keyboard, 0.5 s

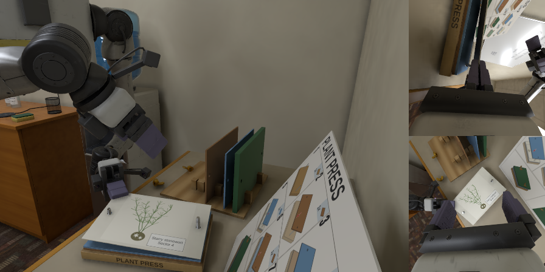R -113 147 429, 45 78 43, 67 2 -74, 94. L -203 332 540, 52 11 -85, 5 -99 -10, 2. Base. Camera 392, 0 32 95, 100 0 0

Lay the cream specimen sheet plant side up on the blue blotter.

L> z29
